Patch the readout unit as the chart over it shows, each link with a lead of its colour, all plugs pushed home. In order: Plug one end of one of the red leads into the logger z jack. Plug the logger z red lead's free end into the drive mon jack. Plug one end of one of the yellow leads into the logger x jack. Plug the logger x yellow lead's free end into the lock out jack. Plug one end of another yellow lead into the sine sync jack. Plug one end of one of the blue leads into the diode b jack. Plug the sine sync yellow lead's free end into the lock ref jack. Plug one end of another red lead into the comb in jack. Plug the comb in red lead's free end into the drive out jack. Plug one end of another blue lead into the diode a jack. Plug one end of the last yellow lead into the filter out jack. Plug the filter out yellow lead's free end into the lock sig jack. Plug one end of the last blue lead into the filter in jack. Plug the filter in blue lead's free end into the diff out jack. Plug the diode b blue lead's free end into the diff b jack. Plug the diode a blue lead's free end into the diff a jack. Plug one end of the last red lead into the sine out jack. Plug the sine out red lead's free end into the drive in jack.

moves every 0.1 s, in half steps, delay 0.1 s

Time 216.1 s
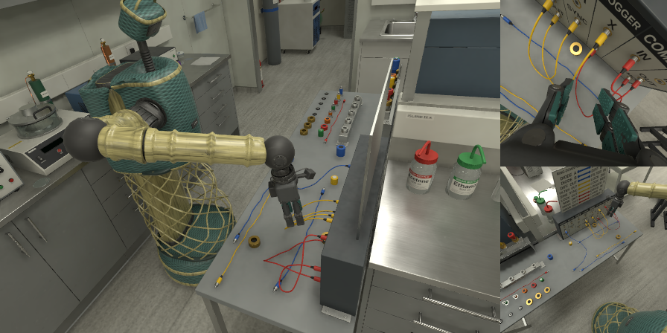C536 R516666417513599500503500400047e387586419

R557498620500442504500e571492524
R556500613500442504500e573492528
R554504608499442503500e579492532
R554506608499444503500e580494536
R556510612497444503500e584498541
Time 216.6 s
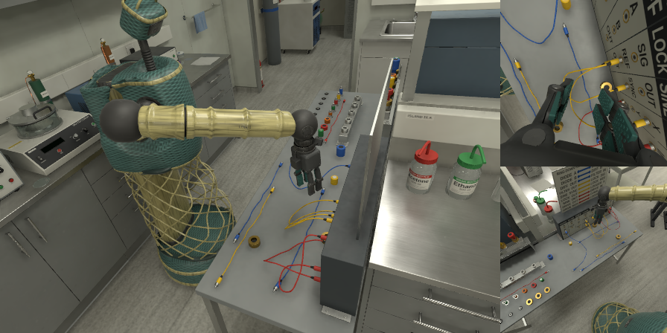C536 R531666449507600504555500417047e408582427

R556518613497446503500e586502544
R551544605497450503500e584514541
R544570586498458501500e578526535
R533592564498468501500e566536526
R524594545500480500500e553540516
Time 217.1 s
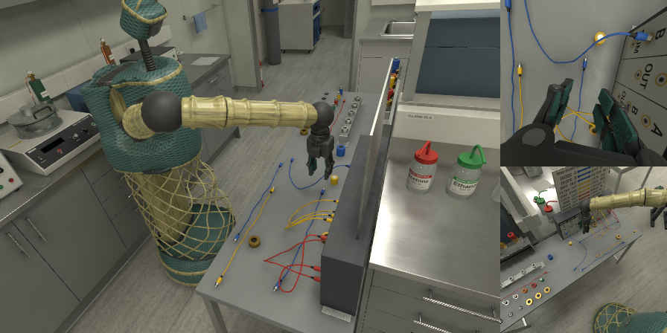C536 R545678476502600504586500450047e431584438

R513578527499490498500e535534508
R504554509499496498500
R498530501
hold
hold
